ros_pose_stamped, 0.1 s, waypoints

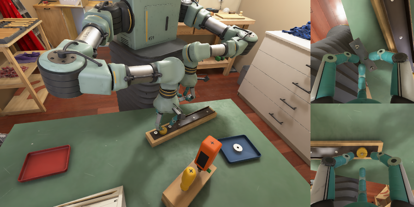R 395 -201 94, -1 -1 -100, -64 -77 1, 46, tips 0 -31 147, 27 16 147, -27 16 147. L 317 13 72, 0 -1 -100, 98 -18 0, 23, tips 0 25 133, 13 -10 132, -15 -10 132. Base. Camera 677 -505 558, -56 50 -66, 64 77 4
right_pose: {position: {x: 0.3951, y: -0.2007, z: 0.0938}, orientation: {x: 0.940, y: -0.342, z: -0.002, w: 0.003}}
right_gripper: {position: 0.0464}
right_thumb: {thumb_x: 0.0000, thumb_y: -0.0311, thumb_z: 0.1467}
right_index: {index_x: 0.0272, index_y: 0.0159, index_z: 0.1469}
right_middle: {middle_x: -0.0268, middle_y: 0.0157, middle_z: 0.1470}
left_pose: {position: {x: 0.3169, y: 0.0130, z: 0.0725}, orientation: {x: 0.767, y: 0.642, z: -0.001, w: 0.002}}
left_gripper: {position: 0.0234}
left_thumb: {thumb_x: 0.0000, thumb_y: 0.0255, thumb_z: 0.1334}
left_index: {index_x: 0.0127, index_y: -0.0095, index_z: 0.1320}
left_middle: {middle_x: -0.0149, middle_y: -0.0096, middle_z: 0.1321}
base: {forward: 0.0000, left: 0.0000, turn_left: 0.000}

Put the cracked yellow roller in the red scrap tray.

right_pose: {position: {x: 0.3951, y: -0.2007, z: 0.0798}, orientation: {x: 0.939, y: -0.345, z: -0.002, w: 0.002}}
right_gripper: {position: 0.0469}
right_thumb: {thumb_x: 0.0000, thumb_y: -0.0313, thumb_z: 0.1468}
right_index: {index_x: 0.0275, index_y: 0.0161, index_z: 0.1470}
right_middle: {middle_x: -0.0270, middle_y: 0.0160, middle_z: 0.1471}
left_pose: {position: {x: 0.3145, y: 0.0213, z: 0.0716}, orientation: {x: 0.767, y: 0.642, z: -0.001, w: 0.000}}
left_gripper: {position: 0.0075}
left_thumb: {thumb_x: 0.0000, thumb_y: 0.0202, thumb_z: 0.1301}
left_index: {index_x: 0.0107, index_y: -0.0065, index_z: 0.1300}
left_middle: {middle_x: -0.0119, middle_y: -0.0076, middle_z: 0.1301}
base: {forward: -0.0001, left: 0.0001, turn_left: 0.000}
